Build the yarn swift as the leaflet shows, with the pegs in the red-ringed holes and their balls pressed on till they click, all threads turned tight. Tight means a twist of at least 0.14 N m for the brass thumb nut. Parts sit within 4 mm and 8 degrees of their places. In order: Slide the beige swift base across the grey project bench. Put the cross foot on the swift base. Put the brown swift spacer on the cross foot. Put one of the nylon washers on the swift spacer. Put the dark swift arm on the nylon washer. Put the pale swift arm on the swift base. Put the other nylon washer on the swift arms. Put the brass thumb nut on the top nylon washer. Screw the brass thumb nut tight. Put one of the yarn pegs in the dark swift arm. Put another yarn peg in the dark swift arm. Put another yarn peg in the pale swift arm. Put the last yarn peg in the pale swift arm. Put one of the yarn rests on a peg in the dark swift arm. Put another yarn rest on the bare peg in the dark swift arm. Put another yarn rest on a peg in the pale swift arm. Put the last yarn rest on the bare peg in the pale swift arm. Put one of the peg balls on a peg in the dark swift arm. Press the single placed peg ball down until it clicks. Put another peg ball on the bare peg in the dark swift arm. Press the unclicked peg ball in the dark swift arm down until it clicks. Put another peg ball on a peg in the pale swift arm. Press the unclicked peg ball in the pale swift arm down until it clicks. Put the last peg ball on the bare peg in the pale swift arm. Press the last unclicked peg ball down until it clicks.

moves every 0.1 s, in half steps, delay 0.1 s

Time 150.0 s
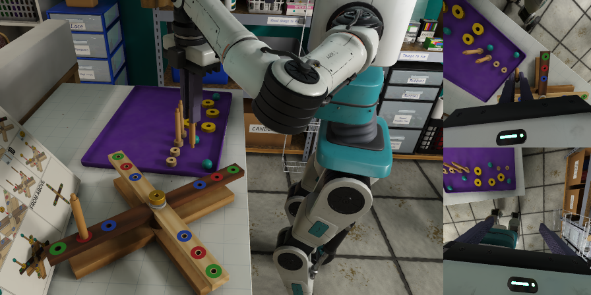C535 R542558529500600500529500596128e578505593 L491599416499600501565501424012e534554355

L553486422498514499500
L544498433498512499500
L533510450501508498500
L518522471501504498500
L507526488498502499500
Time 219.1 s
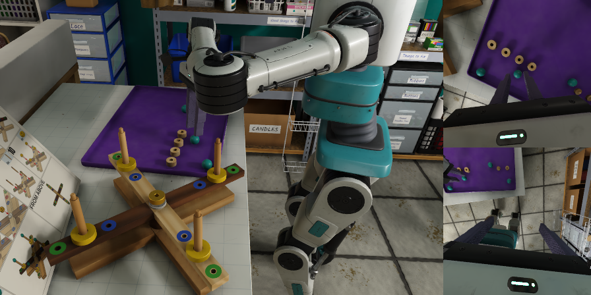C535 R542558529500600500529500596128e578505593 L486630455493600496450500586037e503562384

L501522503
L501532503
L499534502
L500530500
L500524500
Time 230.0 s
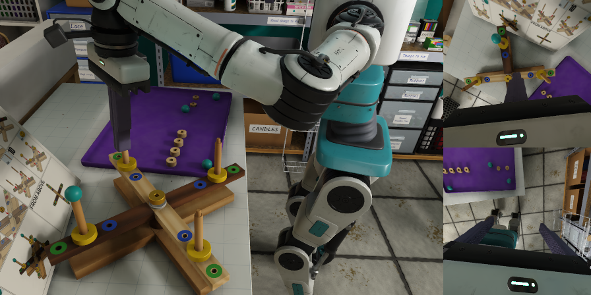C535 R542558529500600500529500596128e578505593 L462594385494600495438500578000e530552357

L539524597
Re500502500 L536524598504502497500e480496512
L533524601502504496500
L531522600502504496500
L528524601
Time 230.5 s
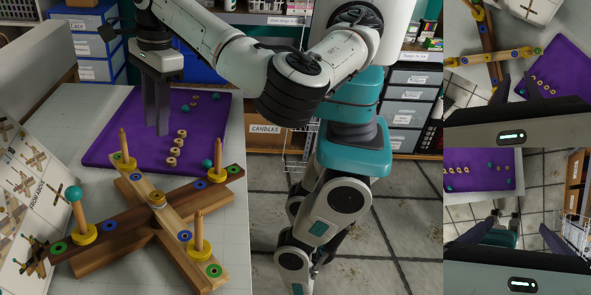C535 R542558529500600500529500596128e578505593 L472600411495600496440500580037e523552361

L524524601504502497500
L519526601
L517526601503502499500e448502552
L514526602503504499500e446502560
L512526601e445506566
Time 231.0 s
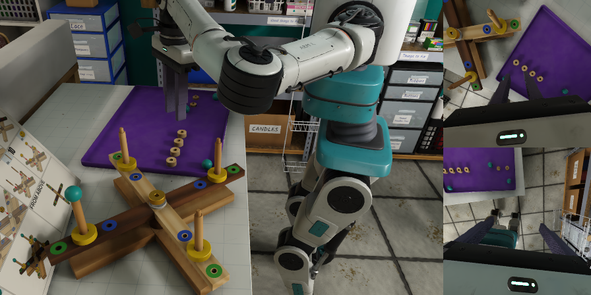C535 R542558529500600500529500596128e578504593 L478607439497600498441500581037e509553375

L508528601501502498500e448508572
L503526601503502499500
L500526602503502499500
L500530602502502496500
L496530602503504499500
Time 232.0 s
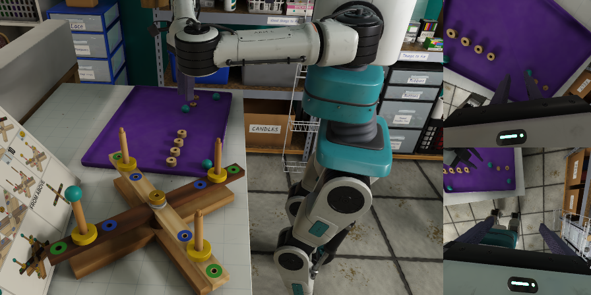C535 R542558529500600500529500596128e578505593 L478623494500600499445501583037e492561422

L495534527
L495530509
L497518501
hold
hold
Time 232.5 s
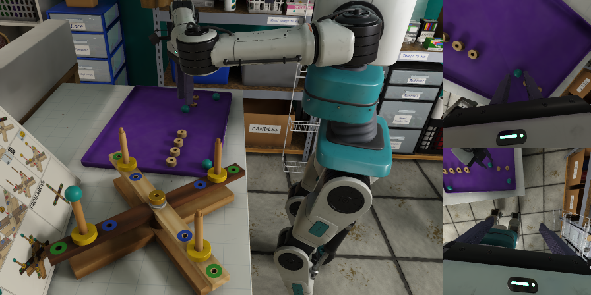C535 R542558529500600500529500596128e578505593 L477631499500600500445500584037e492564425

hold
L499510502
L501522503
L501532503
L499536502
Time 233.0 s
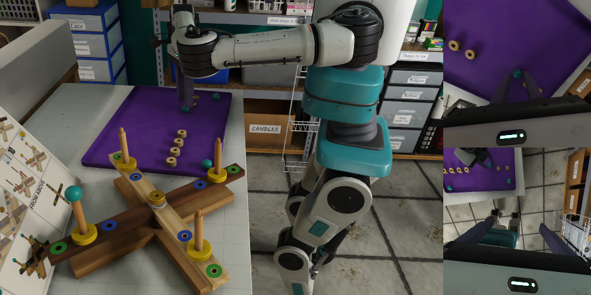C535 R542558529500600500529500596128e578505593 L477635499500600500445500584037e492566426

L500532500
L500522500
L500512500
hold
hold
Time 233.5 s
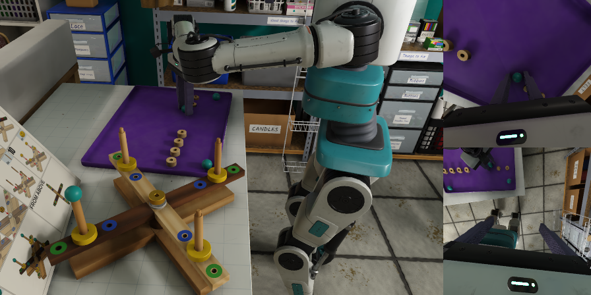C535 R542558529500600500529500596128e578505593 L476640499500600500445500584037e493568426

L500500500500500500463
hold
hold
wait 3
L500498500
L501486498
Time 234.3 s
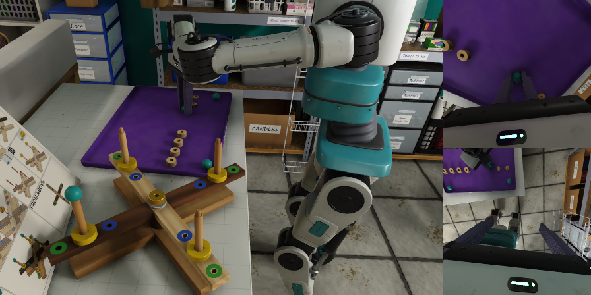C535 R542558529500600500529500596128e578505593 L476640499500600500445500584025e493568426

L503470490500498500500
L508456468500494500500
L516448445500490500500
L521444425501486498500
L525446414499482497500
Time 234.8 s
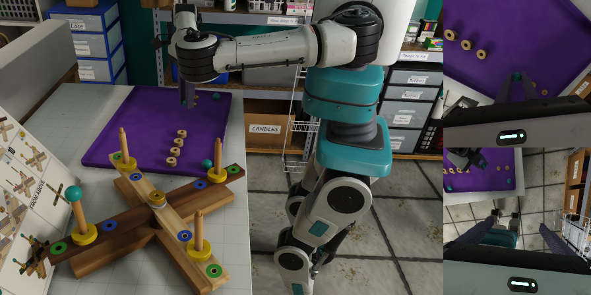C535 R542558529500600500529500596128e578505593 L479628489499600501440499580025e492563414

L526448408498482499500e515470415
L526450408498482499500
L527452406499482497500
L528456404499482497500
L526456403499482497500
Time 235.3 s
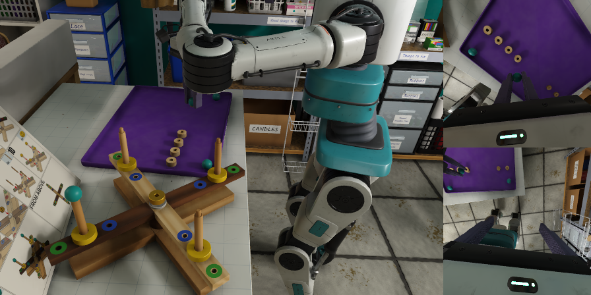C535 R542558529500600500529500596128e578505593 L487614463499600501427499568025e500557389

L528456404498480499500
L528456404496480498500
L526456403499482497500
L526458403499482497500
L527460401498482499500
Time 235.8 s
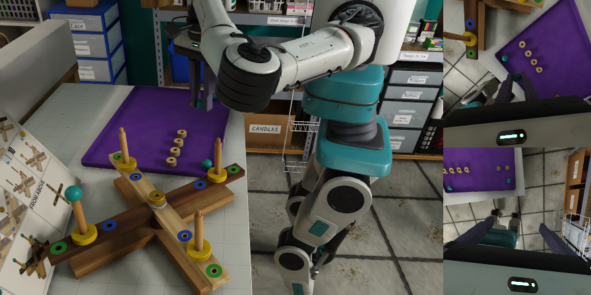C535 R542558529500600500529500596128e578505593 L494603437500600501416499554025e517552367

L527460401498480499500
L529462402498480499500
L529464402498482499500
L525468405499482497500
L521480418499484497500
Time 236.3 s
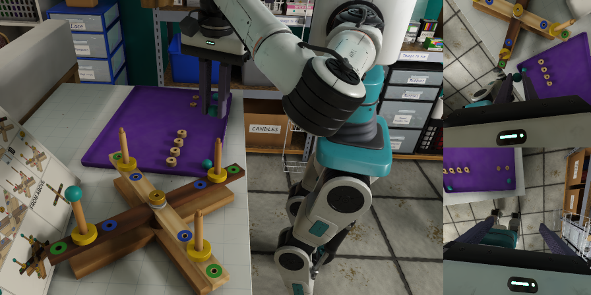C535 R542558529500600500529500596128e578505593 L501593410500600501408499538025e541552352

L518494437498488499500e560510480
L511510463497492501500e541510487
L504520484e519506494
L500516496
L500506500
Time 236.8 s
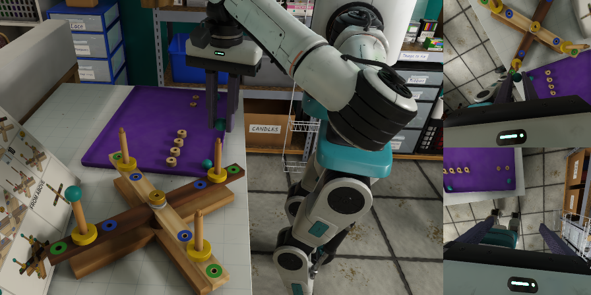C535 R542558529500600500529500596128e578505593 L504594401500600500405500532025e551553348

hold
hold
L496502491
L492506480
L493508483
L497508494
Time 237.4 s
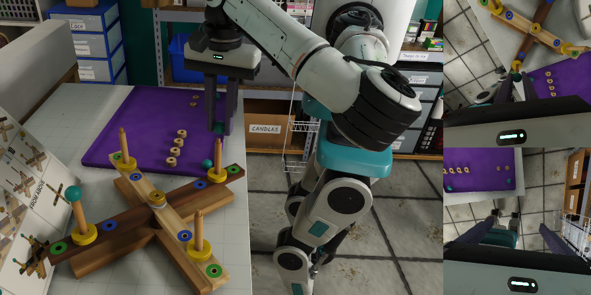C535 R542558529500600500529500596128e578505593 L503595398500600500405500532025e553553348

L500508500
L500508500
L500508500
L500508500
L500508500
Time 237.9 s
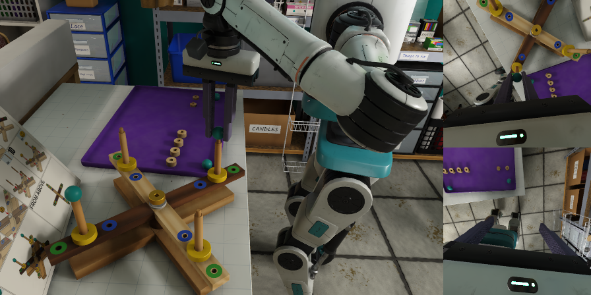C535 R542558529500600500529500596128e578505593 L503598398500600500405500532025e554553348

L500508500
L500508500
L500508500
hold
hold
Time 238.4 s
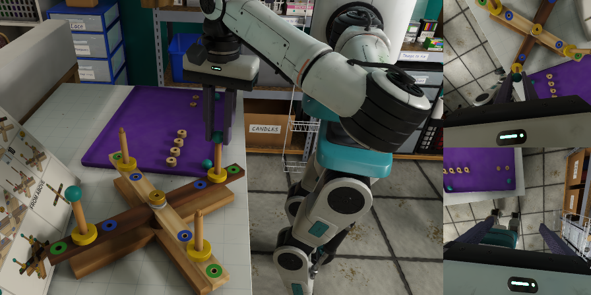C535 R542558529500600500529500596128e578505593 L503600398500600500405500532025e554553348

hold
L500500500500500500511
hold
hold
hold
L500492500
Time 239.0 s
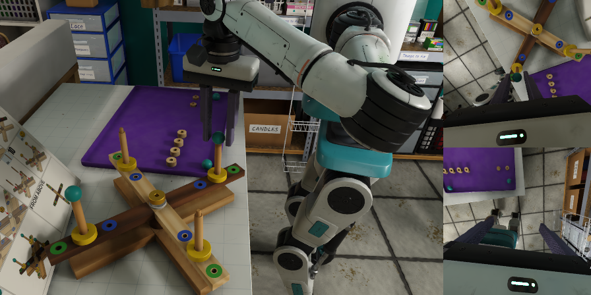C535 R542558529500600500529500596128e578505593 L503600398500600500405500532036e554553348

L500480500
L500474500
L498474499
L499480497
hold
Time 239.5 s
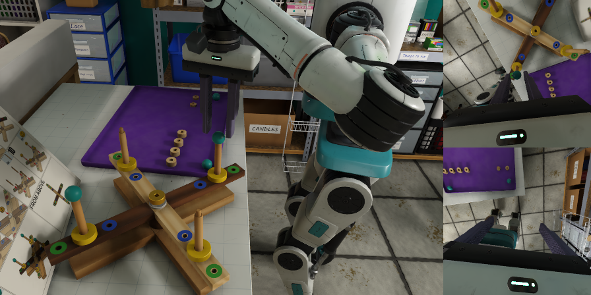C535 R542558529500600500529500596128e578505593 L503594398500600500405500532036e552553348

L500498500
L500500500500500500463
hold
hold
hold
hold
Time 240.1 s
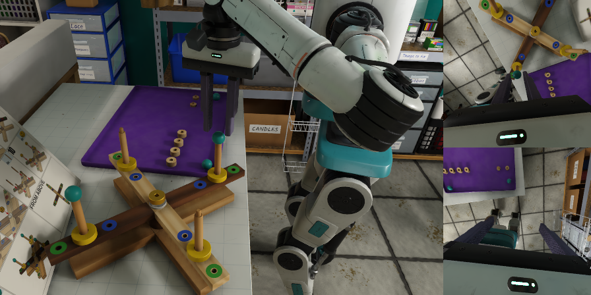C535 R542558529500600500529500596128e578505593 L503594398500600500405500532011e552553348

hold
L502502501
L504508502
L504516505
L506522506
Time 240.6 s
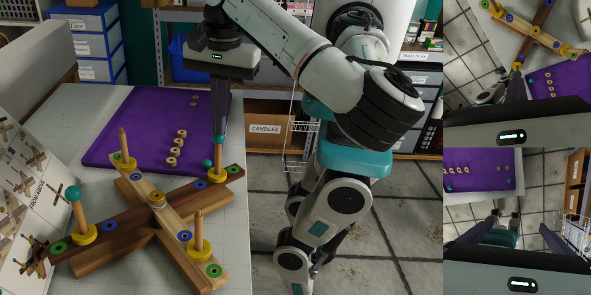C535 R542558529500600500529500596128e578505593 L503595398500600500405500532000e553553348

L508522506
L508520506
L508520506
L505518503501500498500
L501514498
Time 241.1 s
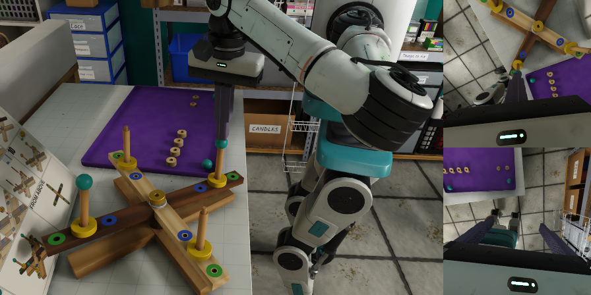C535 R542558529500600500529500596128e578505593 L505599400499600500405499532000e555553348

hold
hold
L496504495
L492494494
L490488493
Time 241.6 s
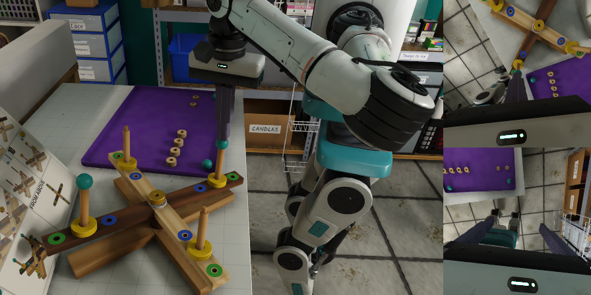C535 R542558529500600500529500596128e578505593 L505598399500600500405500532000e555553348

L490484493
L492480494
L495476497
L496472503500502500500
L495470513500504500500
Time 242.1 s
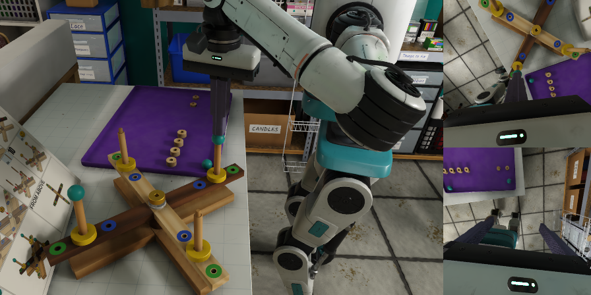C535 R542558529500600500529500596128e578505593 L503593398500600500405500532000e552553348

L488478539500512500500
L483490566500520500500
L481504587500526500500e420492532
L481516596500530500537e415488541
L482524599500530500500e414490547
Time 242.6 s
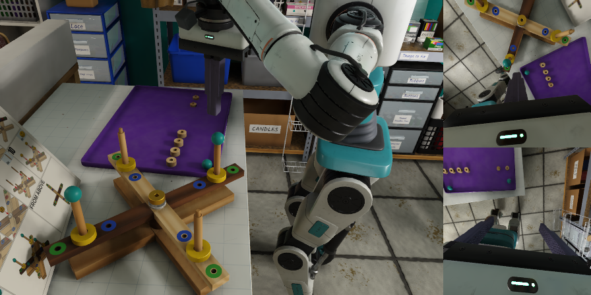C535 R542558529500600500529500596128e578505593 L499590414500600500412500548000e532551356

L483528600500530500500
L486530599502530501500
L488528600502528501500
L490528601502528501500
L492528600502530501500
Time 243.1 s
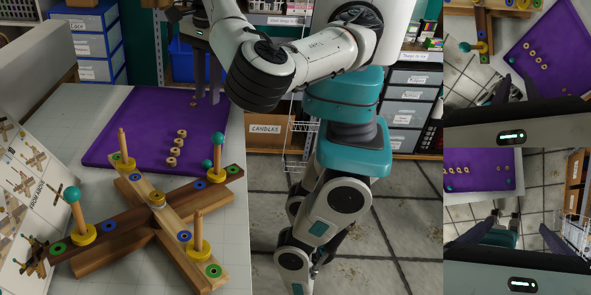C535 R542558529500600500529500596128e578505593 L495598441500600499429501570037e510551374

L495530599502530501500e443502578
L497530600502530501500
L499528601502530501500
L500528599502530501500
L501528600502530501500
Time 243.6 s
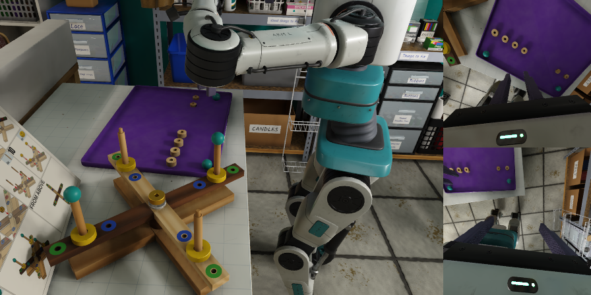C535 R542558529500600500529500596128e578505593 L494606469500600499452501588037e496553398

L506528600502530501500
L509530599502530501500
L509530599502530501500
L509530598502528501500
L512532597502528501500
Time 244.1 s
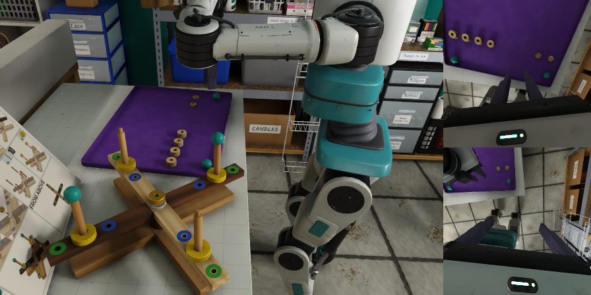C535 R542558529500600500529500596128e578505593 L497614496500600499479501598037e491557425

L515536596502528501500
L515540592502528501500
L512544576502524501500
L510544555502516501500
L505540530503508499500
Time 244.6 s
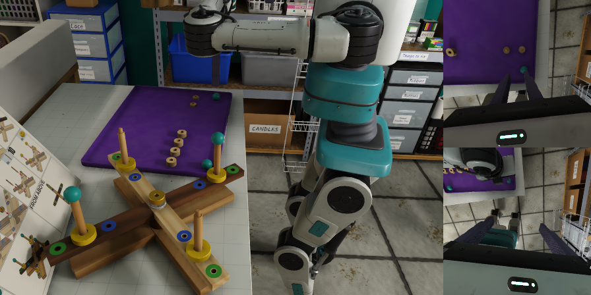C535 R542558529500600500529500596128e578505593 L501625520500600499503501600037e495561446

L502534510
L499518502502500501500
hold
L498500499
hold
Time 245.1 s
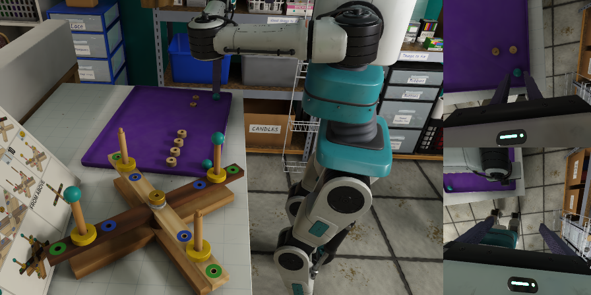C535 R542558529500600500529500596128e578505593 L501630522500600500505500600037e496564447

L500502500
L500512500
L500522500
L499530502
L499534502
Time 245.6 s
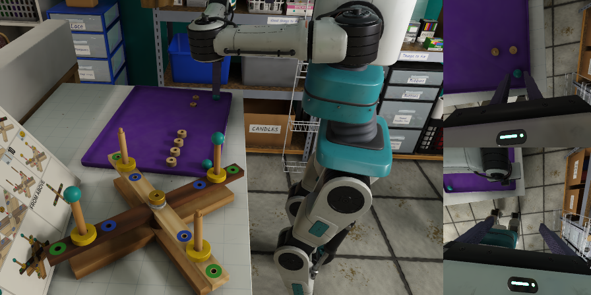C535 R542558529500600500529500596128e578505593 L501634522500600500505500600037e496566447

L502532501
L500524500
L500512500
L500504500
hold
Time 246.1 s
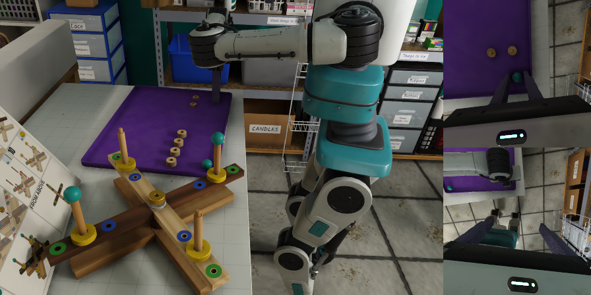C535 R542558529500600500529500596128e578505593 L501640523500600500505500600037e496568448

L500500500500500500463
hold
hold
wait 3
L500498500
L500486500
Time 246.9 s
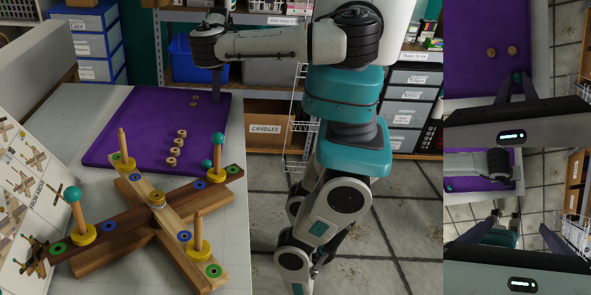C535 R542558529500600500529500596128e578505593 L501640522500600500505500600026e496568448

L499472497
L493464483500498500500
L486460466500494500500
L480460440500488500500
L475460414498484499500
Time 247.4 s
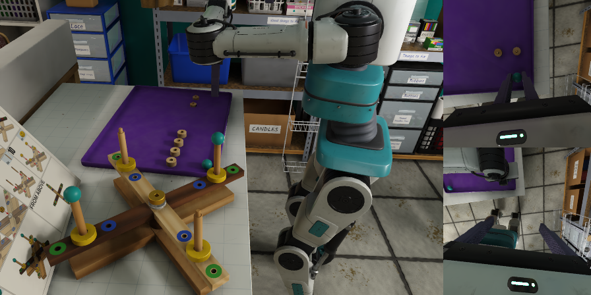C535 R542558529500600500529500596128e578505593 L499631517500600501502499600026e494564440

L470462403498482499500
L472466399498480499500
L473468397498480499500
L475468397498480499500
L478470396498480499500
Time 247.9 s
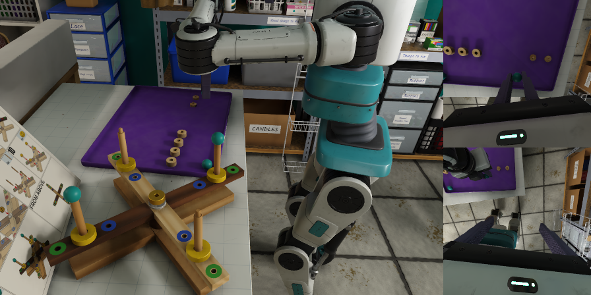C535 R542558529500600500529500596128e578505593 L491622490499600501484499599026e492559412

L481472395498482499500
L482472393498482499500
L485472395498480499500e537482404
L488472394498480499500e544480408
L491474393498480499500
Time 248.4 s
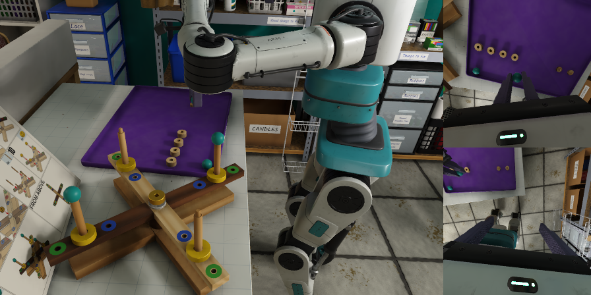C535 R542558529500600500529500596128e578505593 L486614461500600500466499594026e502555385

L491474393498480499500
L493474394498480499500
L498474393500480500500
L499474391500480500500
L502474393498480499500
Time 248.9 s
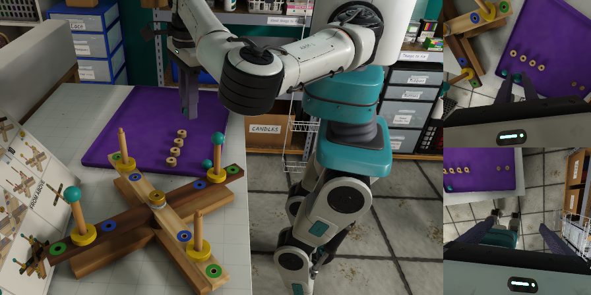C535 R542558529500600500529500596128e578505593 L485606432499600501449499586026e520553364

L504474394498480499500
L506476395498480499500
L510476392498480499500
L511476393498480499500
L514476392498480499500
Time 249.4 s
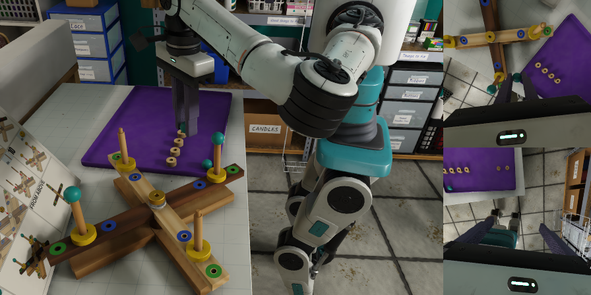C535 R542558529500600500529500596128e578505593 L486600402500600501433500575026e541553352

L516478393498480499500
L518480394499480502500e564506482
L522480394499480502500e559508486
L525482393498480499500e553506490
L527484394498480499500e552494496
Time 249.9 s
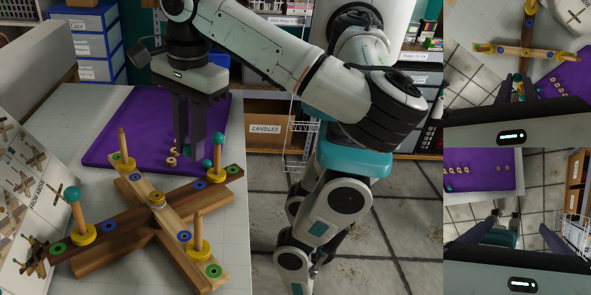C535 R542558529500600500529500596128e578505593 L491594376499600501422499562026e555554347

L526488399498480499500e552482496
L526494412498484499500e546474499
L520502432498488499500e540468501
L512512461497492501500e529478502
L504520484e515486501
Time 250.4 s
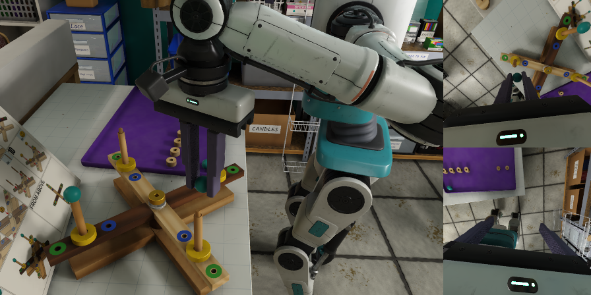C535 R542558529500600500530500596128e578505593 L498592350500600500412500548026e569548347

L502516496e511492501
hold
hold
hold
L489502494
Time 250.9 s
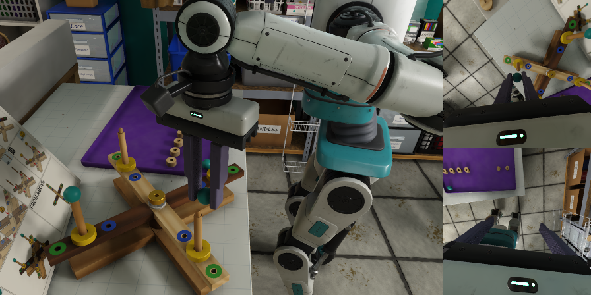C535 R542558529500600500529500596128e578505593 L498595349500600500412500547026e571547347

L481506488e486486501
L483508489
L493508496
L498508499
L500508500
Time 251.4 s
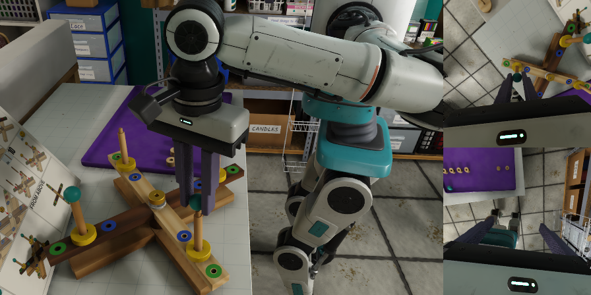C535 R542558529500600500529500596128e578505593 L495596347500600500412500547026e568545347

L500508500
L500508500
L500508500
L500508500
L500508500
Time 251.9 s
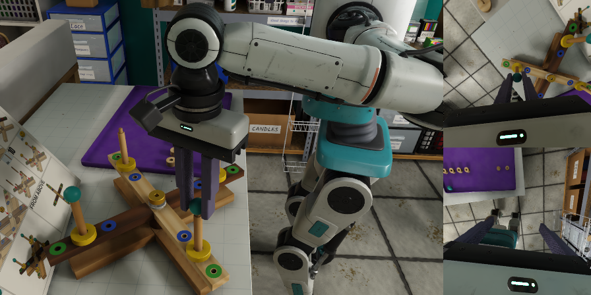C535 R542558529500600500529500596128e578505593 L495599347500600500412500547026e569545347

L500508500
hold
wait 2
L500500500500500500511
hold
hold
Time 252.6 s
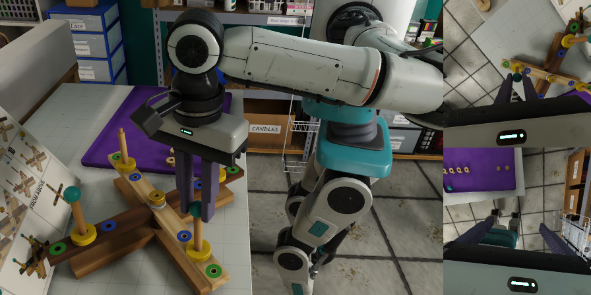C535 R542558529500600500529500596128e578505593 L495600347500600500412500547026e569545347

hold
hold
hold
L500494500
L500482500
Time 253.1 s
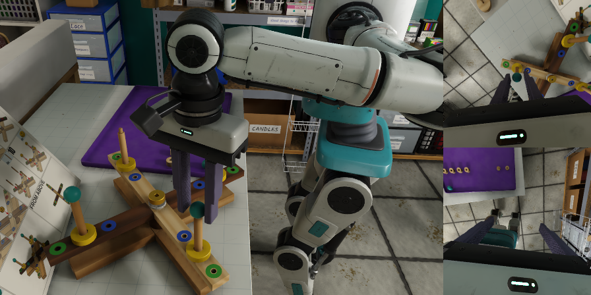C535 R542558529500600500529500596128e578505593 L495599347500600500412500547037e569545347

L502472501
L500472500
L500480500
hold
L500498500
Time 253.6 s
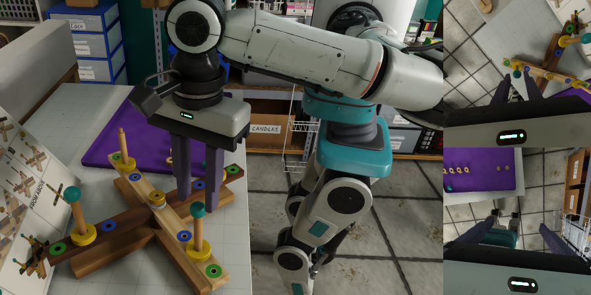C535 R542558529500600500529500596128e578505593 L495594347500600500412500547037e568545347

L500500500500500500463
hold
hold
hold
hold
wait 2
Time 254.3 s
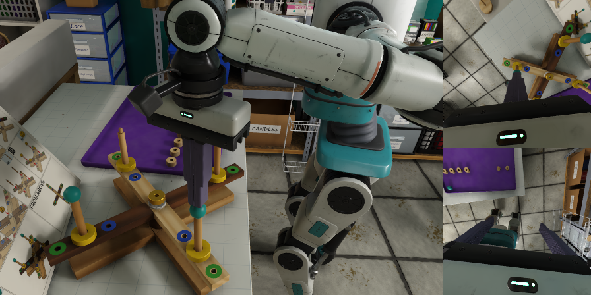C535 R542558529500600500529500596128e578505593 L495594347500600500412500547000e568545347

hold
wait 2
L502508496
L506518494
L506522492
L506522492
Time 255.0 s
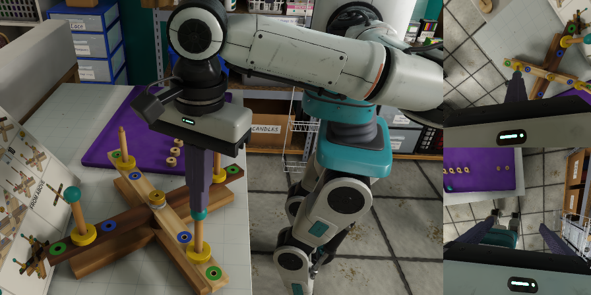C535 R542558529500600500529500596128e578505593 L496597346500600500412500547000e570544347

L506520492
L506520494
L502518496
L501514498501500498500
L498514499
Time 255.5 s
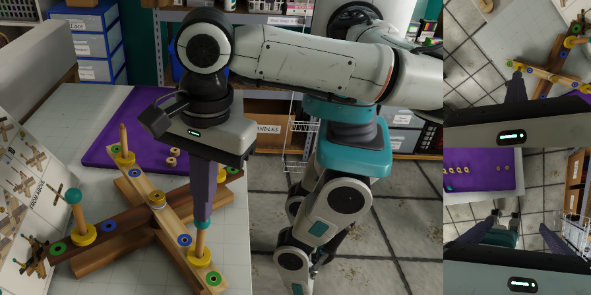C535 R542558529500600500529500596128e578505593 L497599345499600500412499547000e572544347

hold
hold
L500516500
L501520498
hold
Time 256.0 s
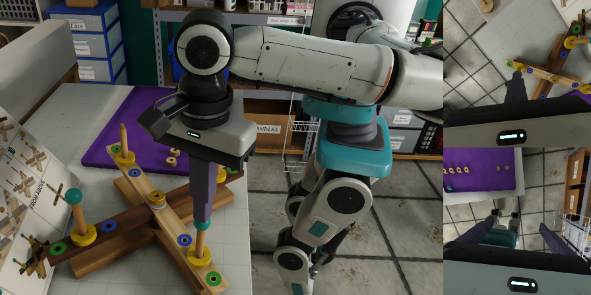C535 R542558529500600500529500596128e578505593 L497599344499600500412499547000e572544347

hold
hold
L496510503
L494502506
L494496508
